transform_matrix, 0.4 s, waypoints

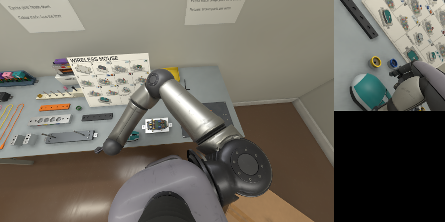R 351 133 50, -1 0 -100, 98 -22 -1, 54, tips 13 -7 104, 13 83 106, 5 36 63, -8 34 56. Base. Head -20 64. Camera 110 -21 685, 42 -15 -90, -34 -94 0
matrix: 0.217 0.976 -0.007 0.351 0.976 -0.217 0.002 0.133 0.000 -0.007 -1.000 0.050; gripper: 0.054; thumb: 0.013 -0.007 0.104; index: 0.013 0.083 0.106; middle: 0.005 0.036 0.063; ring: -0.008 0.034 0.056
base: 0.000 0.000 0.000
head: -0.345 1.109

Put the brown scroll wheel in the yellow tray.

matrix: 0.230 0.973 -0.002 0.350 0.973 -0.230 0.000 0.064 -0.001 -0.002 -1.000 0.057; gripper: 0.029; thumb: 0.013 0.012 0.090; index: 0.013 0.065 0.091
